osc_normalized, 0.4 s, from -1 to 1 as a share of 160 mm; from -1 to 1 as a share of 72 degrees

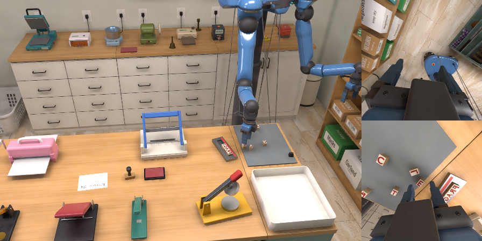R 480 -441 82, 0 -1 -100, 50 -87 0, 42. L 451 396 101, 0 0 -100, 0 -100 0, 94. Base. Camera 1580 -1398 1266, -72 36 -60, 44 90 0

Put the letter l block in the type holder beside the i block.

[0.079, 0.135, -0.079, 0.000, 0.001, 0.101, 0.11, 0.000, 0.000, 0.000, 0.000, 0.000, 0.000, -1.00, 0.000, 0.000, 0.000]
